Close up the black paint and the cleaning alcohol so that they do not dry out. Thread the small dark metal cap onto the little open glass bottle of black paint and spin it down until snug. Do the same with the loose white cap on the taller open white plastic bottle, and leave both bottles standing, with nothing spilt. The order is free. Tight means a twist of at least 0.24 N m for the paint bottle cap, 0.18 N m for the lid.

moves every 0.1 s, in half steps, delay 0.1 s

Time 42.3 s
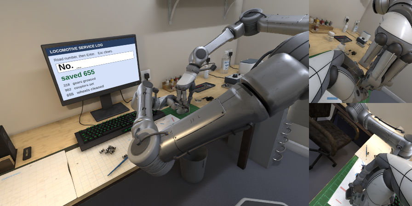C525 R532589433500600500424500435015t515532634i527562636m507563636r489547561e622507483 L531597434587542474471500404018t516467635i525433636m507432636r489453560e493577337

Rt497521493 Lt500475491
Rt497519494i497490496m499487494 Lt500475491
Rt499509498i499496499m500494498 Lt499475491
Rt500499500i500501500m501500500 Lt499475491
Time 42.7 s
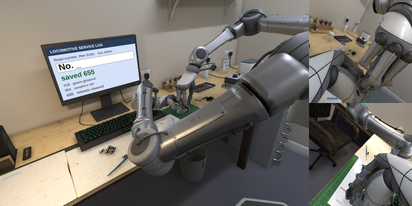C525 R532589433500600500424500435015t515531634i527562636m507563636r489547561e622507483 L531596434587542474471500404018t516467635i525433636m507432636r489453560e493577337

Rm500501500 Lt499475491
Lt499475491
Rt500499500i500500499m499500499 Lt499476492i499513496m499513494
Rt500498500i500501500m500501499 Lt498482494i499510497m499510495
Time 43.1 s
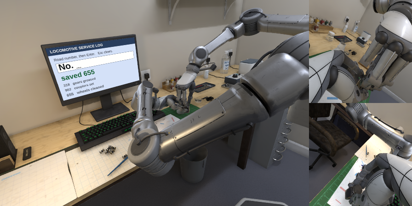C525 R532589433500600500424500435019t515530634i527565636m507566637r489547561e622507483 L531597434587542474471500404018t516467635i525433636m507432636r489453560e493577337

Rt499495500i500506500m500506499r500499502 Lt498482494
Rt499492500i499513499m500512499r500498505 Lt498482494m499510496
Rt499494500i498513498m500510499r500499506 Lt498481494
Rt500498500i499507499m500505500r500499506 Lt498480494
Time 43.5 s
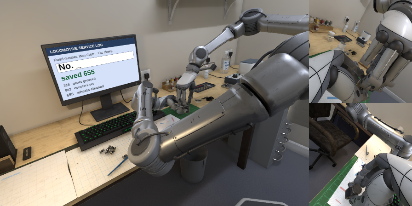C525 R532589433500600500424500435029t514525634i527571636m507572635r489546563e622506483 L531597434587542474471500404019t515469635i526434636m507433635r489453560e493577337

Rt500501500i499501500r500499505 Lt498480494
Rt500502500i500498501r500498504 Lt498480494
Rt500502500 Lt498480494
Lt498480494
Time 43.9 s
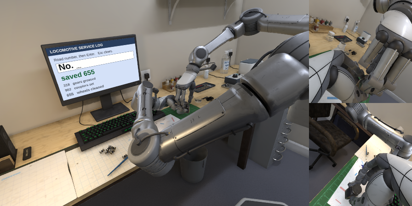C525 R532589433500600500424500435037t514524634i526577635m507577635r489544570e622506483 L531597434587542474471500404019t515468635i526434636m507433636r489453560e493577337

Rr500500501 Lt498480494
Lt498480494
Rt500499500i500501500m500501500 Lt498480494
R503492500i500502500 Lt498480494
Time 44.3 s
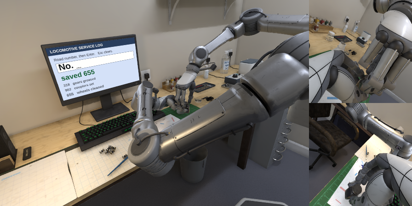C525 R532589433500600500424500435035t514525634i526576636m507577635r489543571e622506483 L531597434587542474471500404019t515468635i526434636m507433636r489453560e493577337

R503486500 Lt497480494
R504484498500482500500t500499500m500501500 Lt497480494
R504486498500458500500 Lt497480494
R503486500500432500500 L502498501502504501500t497480494
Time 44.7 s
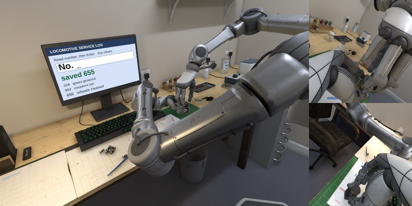C525 R532587433500600500427500432038t514524634i526578636m507578635r489543571e623507483 L531597434587542474471500404019t515468635i526434636m507433636r489453560e493577337

R503480500500414500500 L502498501502510501500t497480494
R503482500500402500500 L503498502500516500500t497480494
R503490500500398500500 L503498502500522500500t497480494
R504496498501398498500 L505498504500524500500t497480494
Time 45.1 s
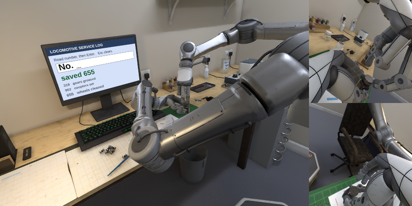C525 R532583434499600500486500401039t514523634i526578636m507578635r489543571e612519477 L531597434584542467463500407019t515468635i526434636m507433636r489453560e493576343

R504498498501400498500 L505498504500524500500t497480494
R503498500503400500500 L505496504499524502500t497480494
R503498500503398500500 L506496502499524502500t497480494
R503496500504398498500 L506496502500522500500t497479493
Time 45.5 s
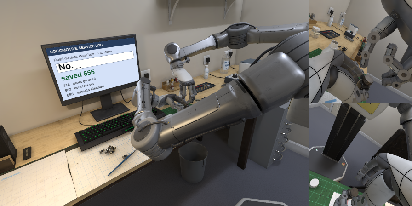C525 R532583434499600499548500412039t514523634i526578636m507578635r489543571e600520466 L531597435578542454449500414019t515468635i526434636m507433636r489453560e494575351

R504496498504398498500 L506498502500518500500t497480494
R504498498506400499500 L503498502500512503500t497480494
R503498500504398501500 Lt497481494
R503496500503398500500 Lt496481494
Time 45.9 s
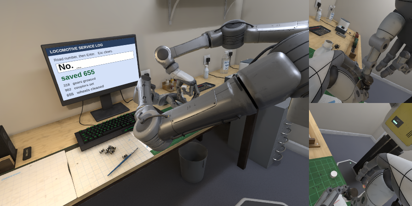C525 R532583434499600499594500467039t514523634i526578636m507578635r489543571e588516452 L531597435572542444439500421019t515468635i526434636m507433636r489453560e495573358

R503498500503398500500 Lt496480494
R502498501504400501500e490448476 Lt496480494
R503498502504398501500 Lt496480494
R502496501503398500500 Lt496480494
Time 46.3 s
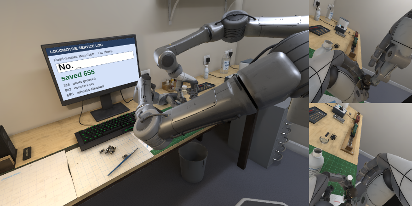C525 R532584434500600499588501547039t514523634i526578636m507578635r489543571e585503445 L531597435571543444438500421019t515468635i526434636m507433636r489453560e495573359

R502496501502400501500 L504498498t496480494
R503496500502412501500 Lt496480494
R503496500502428501500 Lt496480494
R501496498500456500500 Lt496480494
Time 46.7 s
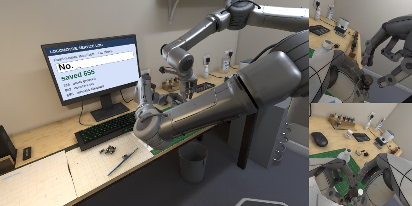C525 R532583434500600500538500592039t514523634i526578636m507578635r489543571e589493448 L531597435571543444438500421019t515468635i526434636m507433636r489453560e495573358

R501496498500482500500 Lt496480494
R503498500 Lt496480494
Lt496480494
Ri500499500m500499500 Lt496480494
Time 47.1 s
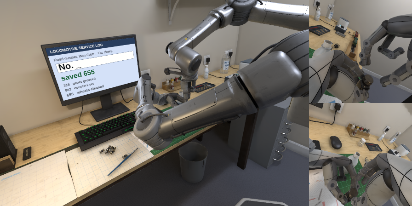C525 R532583434500600500525500597039t514523634i526578636m507578635r489543571e590492448 L531597435571543444438500421019t515468635i526434636m507433636r489453560e495573358

R503502500t500501500 Lt496480494
R503510500t500507499i499496499m500496499r500500499 Lt496480494m500509497
R501522498t500501500i500498500m500498500r501500500 Lt495480494
R501528498t500504500i500497500m500498500r500500499 Lt495481494
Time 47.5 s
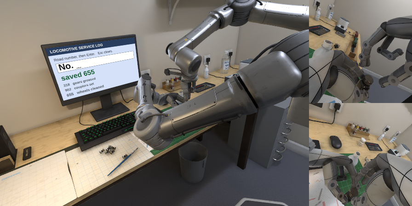C525 R532585434500600500525500597033t515526634i525576635m507576635r489543571e589493448 L531597435571543444438500421019t515468635i526434636m508433636r489453560e495573358

R503526500t500497500i500501500m500501500r500500501 Lt495481494
R504518498t500499500i500501500 Lt495481494
R504510498 Lt496479493m499510496
Rm500501501 Lt496476492i499511496m499511495
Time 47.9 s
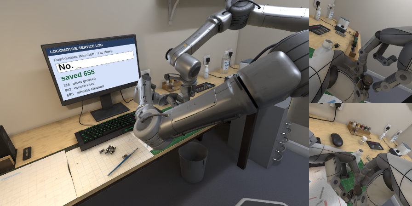C525 R532589434500600500525500597032t514526634i525574635m507575634r489543572e588495448 L531597435571542444438499421019t515468635i525434636m508433636r489453560e495573358

Ri500503501 Lt496474491i499512496m499512495
Rm501502502 Lt496474491
Lt496474491
Rt500503501i501498501m500498501 Lt496474491
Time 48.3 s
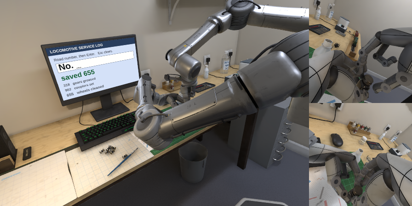C525 R532589434500600501525499597033t514525634i525574635m507575635r489543572e588496447 L531597435571542444438499421019t515468634i525434636m508433636r489453560e495573359

Rt501504501i500496501m500496501 Lt496474491
Ri500496500 Lt496474491
Rt501506500i500494500m500496501 Lt496474491
Rt500501500i500494500m500496501 Lt496474491
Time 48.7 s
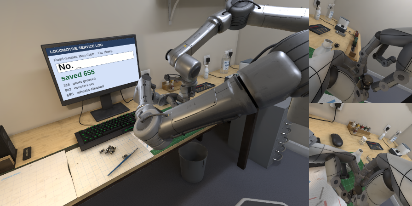C525 R532589434500600501525499597026t515528635i525570636m507572635r489543572e588496447 L531597434571542444438499421019t515468634i525434636m508433636r489453560e495573358

Ri500495500 Lt496474491
Ri500494499m500496500 L503494500501500498500t496474491
Ri500494500m500496501 Lt496474491
Ri500499500m500497501 Lt496474491
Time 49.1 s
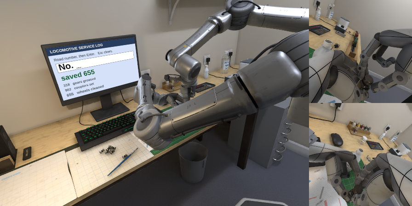C525 R532590434500600501525499597020t515529635i526564636m506566634r489543572e588496447 L531597435571542444438499421019t515468634i526434636m508433636r489453560e495573358

Rt501512497i499497498m500499499r500500499 Lt496474491
Rt503525493i498491496m500495497r500500497 Lt496474491
Rt504536487i497485494m500489494 Lt496474491
Rt504534486i497484493m499487494r500500497 Lt496474491
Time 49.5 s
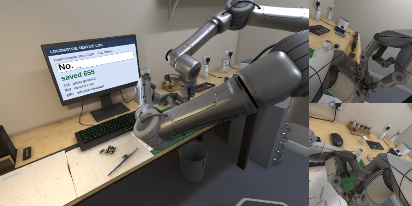C525 R532590434500600500525500597016t515531634i526563635m506564634r489544571e588496448 L531597435571542444438500421019t515468634i526434636m508433636r489453560e495573358

Rt504534487i496482493m499486494r500500497 Lt496474491
Rt503533487r500500497 Lt496474491
Rt503533487r500500497 Lt496474491
Rt503533486r500500497 Lt496474491
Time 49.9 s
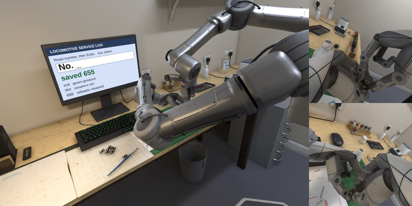C525 R532590434500600500525500597015t515532634i525562636m506564634r489544566e588496448 L531597435571542444438500421019t515468634i526434636m508433636r489453560e495573358

R503500500500512500500t503534486r500501497 L500496500500498500500t496474491
R504500501500530500500t503533486r500501497 L501498498500496500500t496474491
R506502499500552500500t503533486i497482492r500501497 L501498498502494501500t496474491
R506502499500566500500t503533486r500501498 L501498498502494501500t496474491
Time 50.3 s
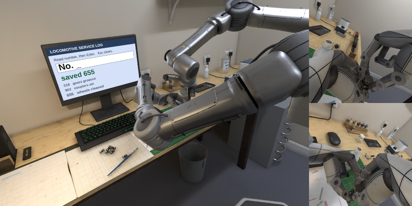C525 R532590434500600500534500594015t516532634i525563636m506564634r489544563e587497447 L531597435572542445439500420019t515468634i526434636m508433636r489453560e495573358

R503500500500574500500t503533486 L501496498500492500500t496474491
R504500501499576502500t503533487r500502499 L501496498500492500500t496474491
R506500499499576502500t503533487i496483493 L501498498500492500500t496474491
R506502499500576500500t503533486i496484493 L501498498500492500500t496474491
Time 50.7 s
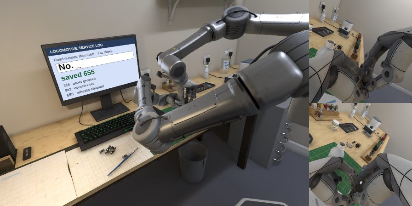C525 R532590434500600500575500566014t516532634i527561635m506564634r489546561e585506445 L531597435575543449443500418019t515468634i526434636m508433636r489453560e494574355

R506502499498576499500t503534486 L501496498500492500500t496474491
R506500499497576500500t503534486 L501496498501492498500t496474491
R504500501499576502500t503534486 L501496498501492498500t496474491
R504502501500576500500t503534486 L502496497500492500500t496474491
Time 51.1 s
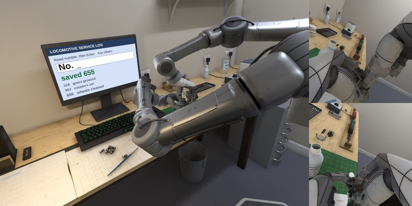C525 R532590434500600500598500517014t515532634i527561635m506564634r489547560e584514446 L531597435577542452448500415019t515468634i526434636m508433636r489453560e494574352

R506502499500576500500t503534486 L501496498500492500500t496474491
R506502499499576502500t503534486 L502496497501492498500t496474491
R504500501499576502500t503534486 L502496497501492498500t496474491
R504500501499576502500t503533486m500486493 L504498498500492500500t496474491m498513494
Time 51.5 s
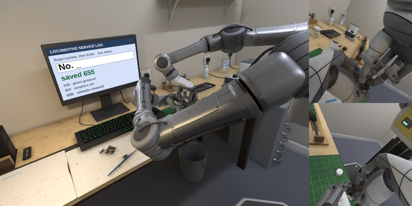C525 R532590434500600501591500458014t516532634i527561635m506564634r489547560e589522453 L531597435580542457453500412019t516468634i526434636m508433636r489453560e494575348

R504500501499576502500t503533486 L502498497500492500500t496474491
R504500501499578502500t503533486e546512556 L502496497500492500500t496474491
R504500501499578502500t502533486 L502496497500494500500t496474491e497498490
R504500501499576502500t502533487 L502496497501494498500t496474491e497496490
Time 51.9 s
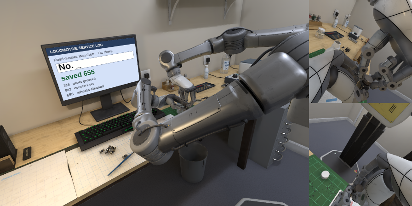C525 R532590434501600501555501417014t516532634i527562635m507564634r489547560e598524465 L531597435582543462458499409019t516468634i526433636m507433636r489453560e493575345

R504500501499576502500t502533487 L502498497501492498500t496474491
R504500501499576502500t502533487 L502498497500492500500t496474491
R504500501498568503500t502533487i495483493 L501496496500494500500t496474491
R506500502498556503500t502532487 L500496497500494500500t495474491
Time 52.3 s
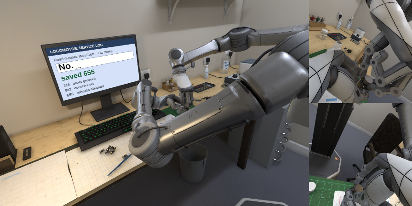C525 R532590433501600501511501401014t516533634i527562635m507564634r489547560e607524473 L531597435584542465462500408019t515468634i526433636m507433636r489453560e493575343

R506500502497536500500t502532487 Lt495474491
Rt502532487i497481492 Lt495474491i498514496
Rt502532487m499484492 Lt495475491
Rt502532487 Lt495475491
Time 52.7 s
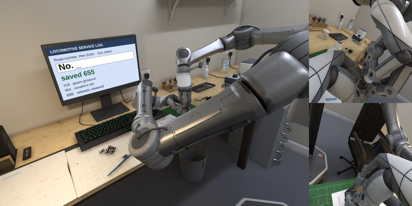C525 R532590433500600500485500401015t516533634i526563636m507565635r489547560e613524478 L532597434584542467464499407020t516468634i526432636m507432636r489453560e493575342

Rt502531487m498484492 Lt495475491i497515495
R506500502500508500500t502531488 Lt495475491
R506502502500516500500t502531488 Lt495475491
R507502500500524500500t502531487 L498496499500496500500t495475491
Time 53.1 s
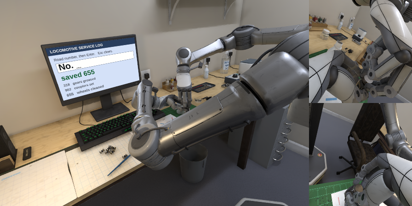C525 R532590433500600500482500402014t516533634i528562635m506565635r489547560e614523479 L532597434584542467464500407019t516468634i525432636m507432636r489453560e493575341

R507500500500530500500t502531488 L498496499500494500500t495475491
R507500500500532500500t502531488i493481492 Lt495475491
R504502501500534500500t502531488 L498496499501494498500t495475491i499513496
R504502501499534502500t502531488 Lt495475491
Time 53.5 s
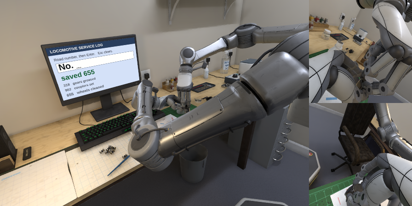C525 R532590433500600500463500407014t516534634i527563636m506565635r489547560e619521482 L531597434585542469466499406019t516468634i525433636m507432636r489453560e493576340

R504502501499534502500t502530488m500483491 L500496500502496501500t495475491
R504500501500534500500t502530488i497481492 L500494500502496501500t494475491
R504502501500534500500t502530488 L501496498500494500500t494476492
R503502500499530502500t502530488 L501496498t494476492
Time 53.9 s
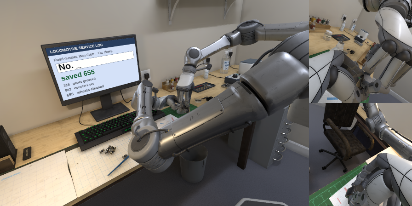C525 R532590433500600500445500417014t516534634i525562635m506565635r489547560e621518483 L531597434585543470467500405019t516467634i526433636m507432636r489453560e493576339

R503502500499526502500t502530488i495483493 Lt494476492
R504500501500518500500t502531488i495484493 Lt494476492
R504500501500508500500t502531488 Lt494476492
Rt502530488i497487494m499480490 Lt494476492
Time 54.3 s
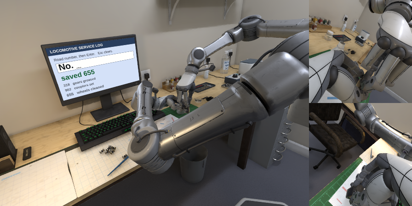C525 R532590433500600500431500427012t516534634i526558634m506567635r489547560e623513484 L531597434586542472469500405019t516467634i526433636m507432636r489453560e493576339

Rt501530488i497488495 L504498498500498500500t494476492
Rt501530488m500480489 Lt494476492
Rt501527490i497490496m501481490 Lt493476492
Rt500513496i499495498m501491496 Lt493476492
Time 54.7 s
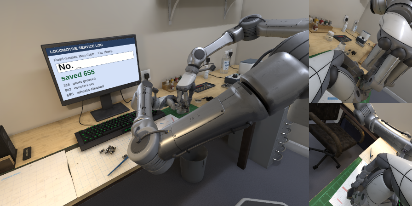C525 R533590433500600500431500428011t516534634i525557634m505566635r489547560e623513484 L531597435586542473470500405019t516467634i526433636m507432636r489453560e493576338

Rt500501500i501500500m499500500 Lt493476492
Rt500499500m499500500 Lt493476492
Ri500501500m499500500 Lt493476492
Rt500499500m499500500 Lt493476492
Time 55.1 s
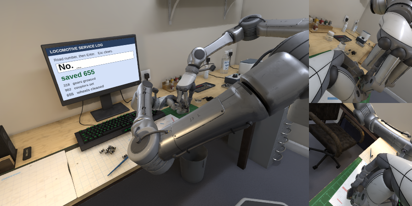C525 R533590433500600500431500428015t516532634i527559635m504568635r489547560e623513484 L531597435586542473470500405019t516467634i526433636m507432636r489453560e493576338

Rt500499500i499502500m500502500 Lt493476492
Rt499495500i500507500m500506500r500499502 Lt493476492
Rt498490500i499514500m501510500r500498505 Lt493476492
Rt498489500i499517500m502507500r500499506 Lt493476491
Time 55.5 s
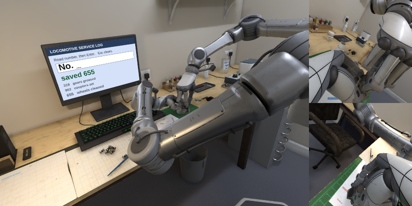C525 R533590433500600500431500428018t515531634i526562635m504570636r489547561e623513484 L531597435586542473470500405019t516467634i526433636m507432636r489453560e493576338

Rt499494500m501506500r500499506 L504498498t493475491
Rt500501500i500504500m502505500r500499505 Lt493475491
Ri500499501m502505501r500498504 Lt493474491
Rt501503500m502506501r500499503 Lt493474491
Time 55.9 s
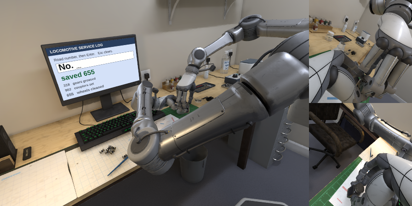C525 R533591433500600500431500428038t514522634i525578635m506575634r489545568e623513484 L531597434587542473470500405019t515468634i526434636m507433636r489453560e493576338

Rm501505502 Lt493474491
Rm501506502 Lt493474491
Lt493474491
Ri500498500m500504502 Lt493474491
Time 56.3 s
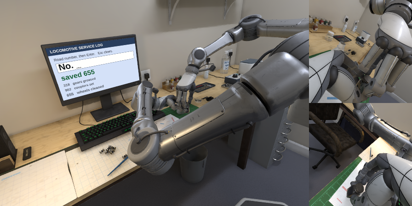C525 R532590434500600500430500428035t514525634i525576636m507576635r489544571e623513484 L531597434587542473470500405019t515468634i526434636m507433636r489453560e493576338

Rt500503501i500495500m500498501 Lt493474491
Rt501504501i500494500m499496501 Lt493474491
Rt501504500i500494500m500495500 Lt493474491
Rt501506500i500494500m500495500 Lt493475491
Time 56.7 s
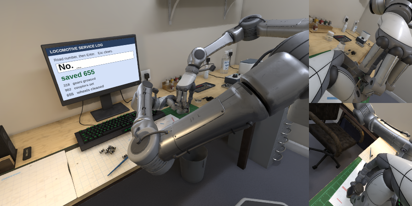C525 R532590433500600500430500428028t515527635i525571636m507573636r489544571e623513484 L531597434587542473470500405019t515468634i526434636m507433636r489453560e493576338

Rt501506500i500494500m500495500 Lt494479493i499510497m500510496
Ri500494500m500495500 Lt495481494i499508497m500509496
Rt501508499i500499499m500500499 Lt495479494i499509497m499510496
Rt502509499m500500499 Lt495477493i498510497m499511496
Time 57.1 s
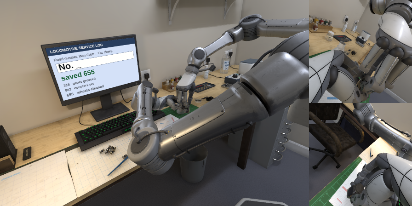C525 R532590433500600500431500428022t515529635i526566636m507568636r489544571e623513484 L531597434586542473470500405019t515468634i526434636m508433636r489453560e493576338

Rt502510499 Lt496474491i498511496m499512495
Rt502510499 Lt496474491
Rt502510499i500499500m500499500 Lt496474491
Rt502511499m500499500 Lt496474491
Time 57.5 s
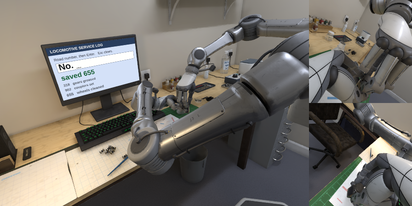C525 R533590433500600500430500428022t515531636i526568636m507570635r489544571e623513484 L531597434586542473470499405018t515468634i525435636m508433636r489453560e493576338

Rt502512499 Lt496474491
Rt502513498 Lt496474491
Rt503514498 Lt496474491
Rt502516496i499495499m500496499 Lt496474491
